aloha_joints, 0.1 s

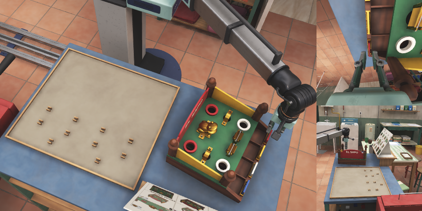R joints 40 95 204 204 0 -95 58, 710 -558 110, 0 0 -100, -99 15 0, 17. Torso joints 628. Base. Camera 468 -1203 1147, -16 48 -86, 93 37 4
[0.701, 1.662, 0.204, 0.204, -0.003, -1.664, 1.020, 0.18, 0.628, 0.000, 0.000, 0.000]

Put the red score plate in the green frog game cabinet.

[0.695, 1.742, 0.210, 0.210, -0.003, -1.744, 1.026, 0.18, 0.628, 0.000, 0.000, 0.000]
